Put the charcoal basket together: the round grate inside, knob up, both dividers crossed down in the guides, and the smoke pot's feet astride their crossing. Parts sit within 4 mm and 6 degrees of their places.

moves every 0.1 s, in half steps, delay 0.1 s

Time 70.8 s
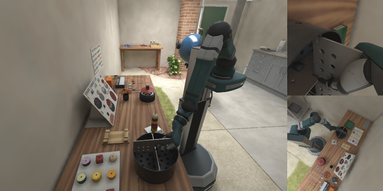C529 R522629359419558499512516402000t515540625i524555625m506552625e584510413

R502530501499500502500
R502538501
R500542500
R502542501
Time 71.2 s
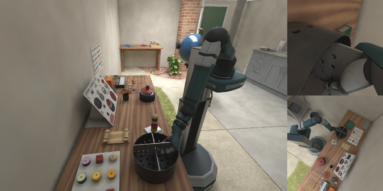C529 R522636359419558499512516402000t515540625i524555625m506552625e582516410

R502538501
R502528501
R500518500
R500508500
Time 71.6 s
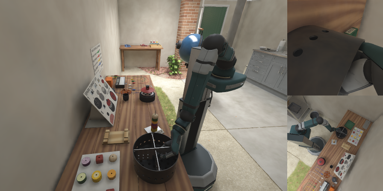C529 R522643359419558499512516402000t515540625i524555625m506552625e580522408

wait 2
R500500500500500500500t497509497i499497499m499493497
Rt499503499i500499500m500498499
Rt500499500i500501500m500501500
Rt500497500i500503500m500503500
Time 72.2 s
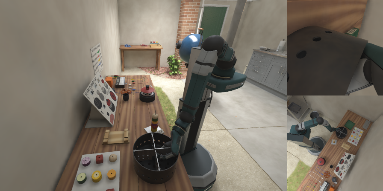C529 R522644359419558499512516402000t515539625i524555626m506552626e580523408

Rt500495500i500505500m500505500
Rt500492500i500509500m500511500
Rt500494500i500505500m500512500
Rm500506500
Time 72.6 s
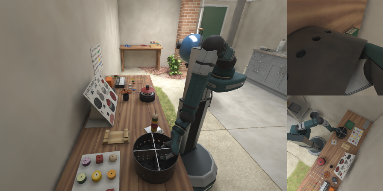C529 R522643359418558499512516402013t515533625i524562625m506560625e580522408

R502500501t500500499m500501500
Rm500498500
R500498500t500498500i500502500m500501500
R500490500t500498500m500501500
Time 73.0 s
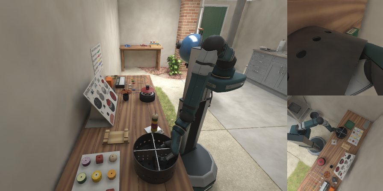C529 R522643359418558499512516402017t515531624i524563625m506563625e580522408

R500478500
R500456500
R500438500
R500428500
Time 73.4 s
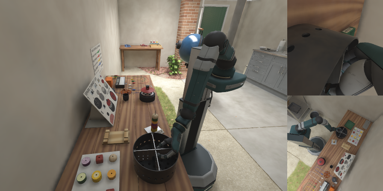C529 R522635359418558499512516402020t515530624i524564625m506564625e582515410

R500430500
R499446502
R499466502
hold
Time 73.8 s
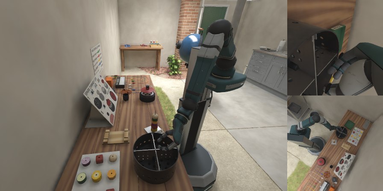C529 R522624359418558499512516402020t515529624i524564625m506564625e586506414

hold
hold
R500498500
R499498502t500494500i500506500m500506500
R496500505500502497500t500482500i500518500m500518500
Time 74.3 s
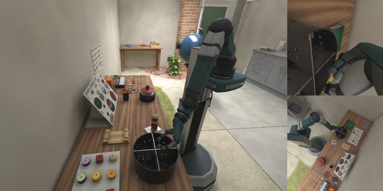C529 R522623359419558499512516402020t515529624i524565625m506564625e586506414

R493500510496506495500t500475500i500525500m500522500
R485498517494512491500m500520500
R479498525492516487500
R472498534492522484500
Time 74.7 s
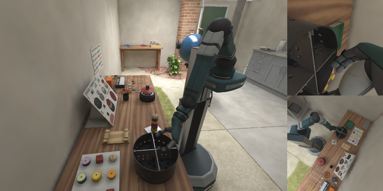C529 R520623361421562502507513401067t515506624i524589626m506587625e585505416

R469498542490526480500
R468498544488528479500
R465500544487528481500
R465500544487530481500
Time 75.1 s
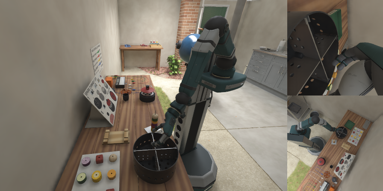C529 R514623370432573511490505401072t515503624i524590625m506590625e582504421

R466498547487530481500
R466498547487530483500
R465498544487528483500
R465500544487530483500
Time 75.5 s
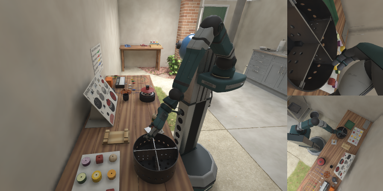C529 R508624379446582516469498405072t515503624i524590625m506590625e579503426

R464498546486530482500
R466498547487530483500
R466498547487530483500
R466500547486530485500
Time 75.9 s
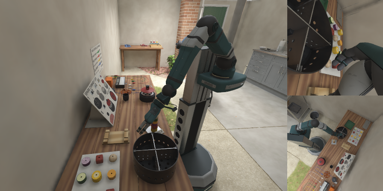C529 R501624389461590518449495414072t515503624i524590625m506590625e575503431

R466500547486530485500
R467500545486532485500
R466500547486532485500
R467500548487532488500
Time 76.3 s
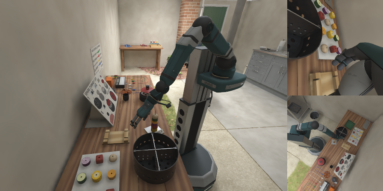C529 R495624398475596516430494429072t515503624i524590625m506590625e572504436

R467500548487530488500
R467502548487532488500
R466502547487532488500
R467500548487532488500
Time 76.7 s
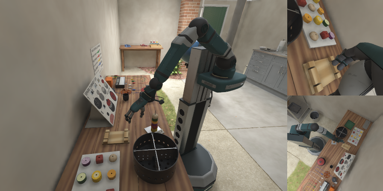C529 R488625407488599510415495447072t515503624i524590625m506590625e569506441

R468498546487530488500
R472500541488528489500
R477502535490522493500
R484500525494516495500
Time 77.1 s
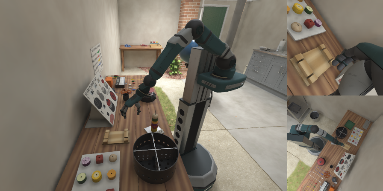C529 R482625415498600503406499467072t515503624i524590625m506590625e566508445

R491500516495510496500
R494500508
R498500503
hold
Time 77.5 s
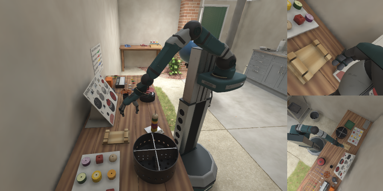C529 R480625418500600500404500473072t515503624i524590625m506590625e565508446

hold
B498500496
B493500485
B485500469
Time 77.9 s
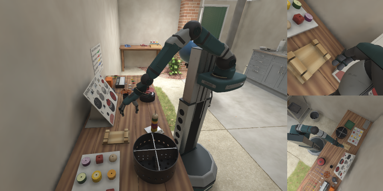C529 R479625421500600500403500474072t515503624i524590625m506590625e564508448

R498500506 B477501453
B471502440
R499500504 B467502431
B465502429
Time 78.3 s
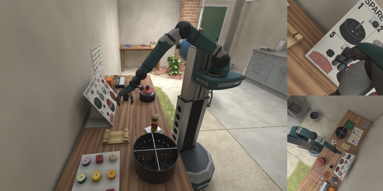C529 R467625457500600500400500490072t515503624i524590625m506590625e556508469

B465502429
B466502432
B470502440
R501498498500500500500 B476501451
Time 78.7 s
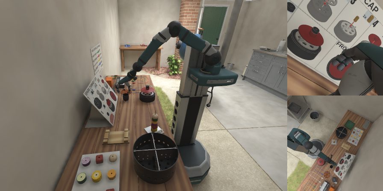C529 R461625503500600500400500510072t515503624i524590625m506590625e550508497

B484501467
B492500483
R500500497
R500500497
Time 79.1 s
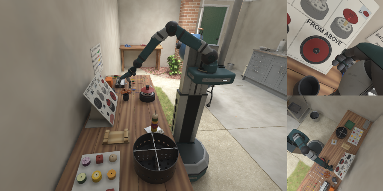C529 R461625517500600500401500516072t515503624i524590625m506590625e549508506

hold
hold
R500508500
R501520496
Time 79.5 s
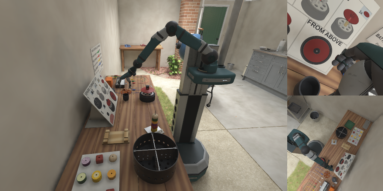C529 R460625516500600500401500516072t515503624i524590625m506590625e549508505

R503538492
R503554492500498500500
R502566491
R502570491
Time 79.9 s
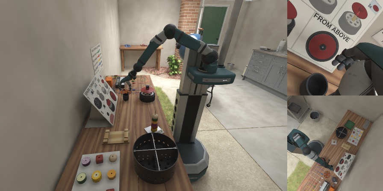C529 R461636515500600500401500515072t515503624i524590625m506590625e545515505

R502562494
R502550497
R501536498
R501526498
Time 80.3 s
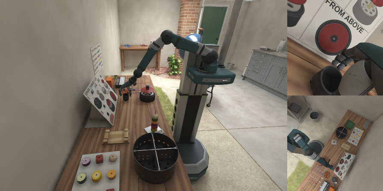C529 R461647514500600500401500515072t515503624i524590625m506590625e542523505

R500512500
hold
hold
hold
Rt500506500i500495500m500495500
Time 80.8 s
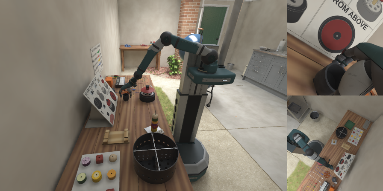C529 R461648514500600500401500515072t515503624i524590625m506590625e541524506

hold
R500500500t500506500i500495500m500495500
Rt500505500i500495500m500495500
Rt500505500i500495500m500495500
